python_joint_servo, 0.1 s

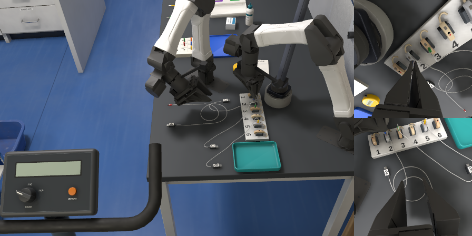R joints 0 0 129 71 52 49, 215 -169 94, -27 62 -73, 85 51 11, 35. L joints 88 27 86 66 89 -18, 84 -53 54, -1 -2 -100, 96 -29 0, 4. Camera 1022 443 1034, -50 -49 -72, -63 77 -8
right.servo_j([-0.006, 0.003, 2.259, 1.241, 0.903, 0.859])
right.gripper.move(0.035)
left.servo_j([1.537, 0.477, 1.494, 1.148, 1.560, -0.323])
left.gripper.move(0.004)

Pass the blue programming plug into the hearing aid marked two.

left.servo_j([1.537, 0.487, 1.494, 1.146, 1.560, -0.323])
left.gripper.move(0.000)
